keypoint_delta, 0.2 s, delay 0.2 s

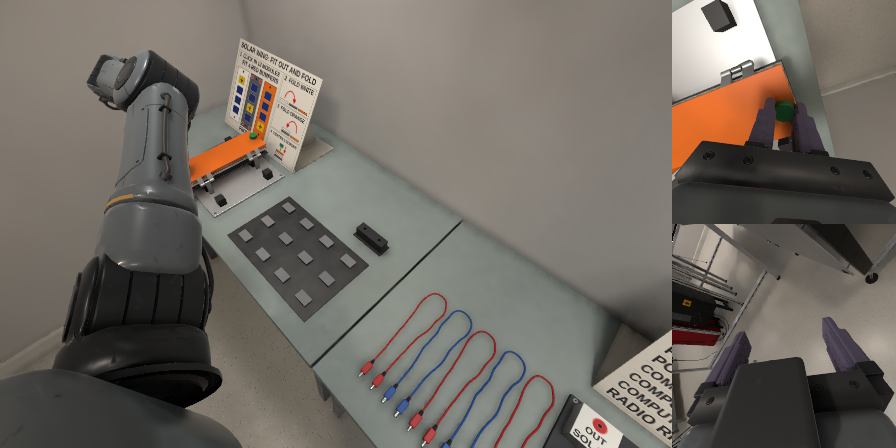R -465 513 -502, -68 59 -44, -13 49 86, 94. L -456 588 672, 0 100 0, -98 0 -21, 24. Base. Head 72 52. Camera 1462, 0 78 62, 100 0 0

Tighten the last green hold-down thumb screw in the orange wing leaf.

R500500500 L499500500509500510491500490
